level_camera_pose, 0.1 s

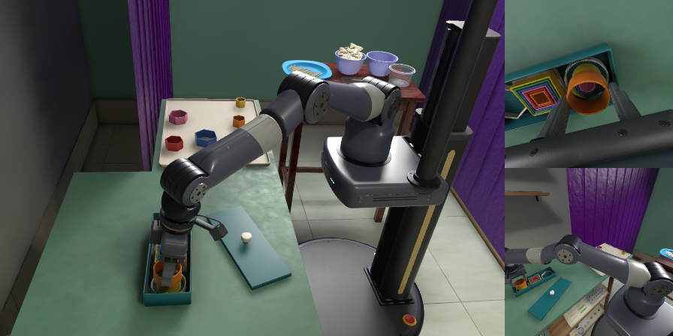R -135 690 640, -19 98 -2, 10 0 -99, 57. Base. Camera 754, 3 56 83, 100 -6 0
R466673410481598498510500401057 B500500500

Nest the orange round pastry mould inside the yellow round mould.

R466674410481598498510500401048
